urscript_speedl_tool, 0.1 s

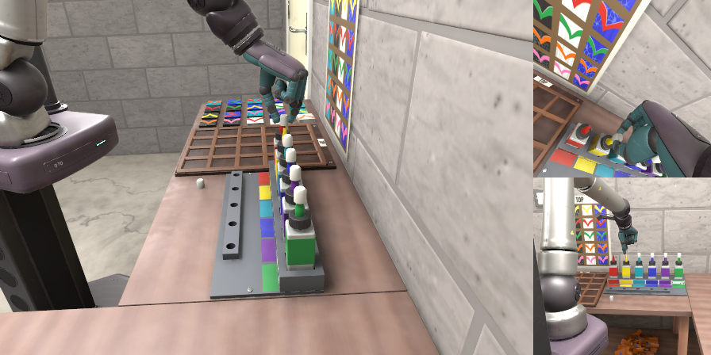R 25 212 634, 0 100 0, 100 0 -9, 4, tips 15 32 124, 16 58 126, 7 45 63, -10 43 56, -22 42 51. Base. Camera 370, -2 47 88, 100 4 0

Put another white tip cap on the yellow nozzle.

speedl(in_tool([-0.017, 0.002, 0.019, -0.04, 0.00, 0.00]), a=5)
rq_move(253)
set_thumb([0.000, 0.000, 0.000])
set_index([0.000, 0.000, 0.000])
set_middle([0.000, 0.000, 0.000])
set_ring([0.000, 0.000, 0.000])
set_little([0.000, 0.000, 0.000])
set_base([0.000, 0.000, 0.00])
